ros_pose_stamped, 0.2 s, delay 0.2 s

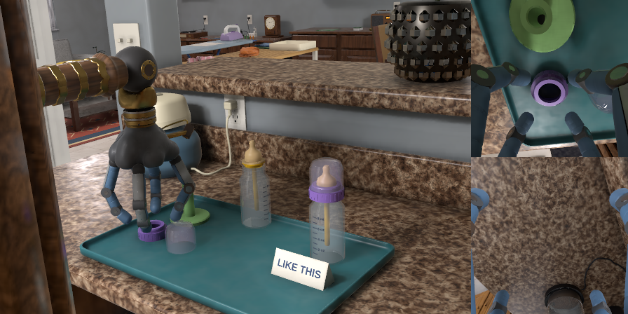R 579 -670 264, 0 0 -100, -5 -100 0, 195, tips 0 -110 179, 109 0 179, 0 109 179, -109 0 179. L 618 148 52, 0 0 -100, 29 -96 0, 75, tips 0 47 179, 47 0 179, 0 -47 179, -46 0 178. Camera -291 -366 468, 90 33 -29, 33 -94 -6
right_pose: {position: {x: 0.5789, y: -0.6700, z: 0.2642}, orientation: {x: -1.000, y: 0.023, z: 0.000, w: 0.002}}
right_gripper: {position: 0.1954}
right_thumb: {thumb_x: 0.0000, thumb_y: -0.1096, thumb_z: 0.1789}
right_index: {index_x: 0.1094, index_y: 0.0000, index_z: 0.1790}
right_middle: {middle_x: 0.0000, middle_y: 0.1094, middle_z: 0.1790}
right_ring: {ring_x: -0.1094, ring_y: 0.0000, ring_z: 0.1790}
left_pose: {position: {x: 0.6178, y: 0.1479, z: 0.0519}, orientation: {x: 0.989, y: 0.145, z: -0.002, w: 0.001}}
left_gripper: {position: 0.0745}
left_thumb: {thumb_x: 0.0000, thumb_y: 0.0470, thumb_z: 0.1793}
left_index: {index_x: 0.0470, index_y: 0.0000, index_z: 0.1788}
left_middle: {middle_x: -0.0002, middle_y: -0.0471, middle_z: 0.1789}
left_ring: {ring_x: -0.0462, ring_y: 0.0000, ring_z: 0.1785}

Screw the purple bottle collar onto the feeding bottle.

right_pose: {position: {x: 0.5787, y: -0.6700, z: 0.2643}, orientation: {x: -1.000, y: 0.023, z: -0.001, w: 0.001}}
left_pose: {position: {x: 0.6177, y: 0.1481, z: 0.0280}, orientation: {x: 0.989, y: 0.145, z: 0.000, w: 0.001}}
left_gripper: {position: 0.0747}
left_thumb: {thumb_x: 0.0000, thumb_y: 0.0468, thumb_z: 0.1793}
left_index: {index_x: 0.0464, index_y: 0.0000, index_z: 0.1789}
left_middle: {middle_x: -0.0002, middle_y: -0.0475, middle_z: 0.1792}
left_ring: {ring_x: -0.0466, ring_y: 0.0000, ring_z: 0.1786}
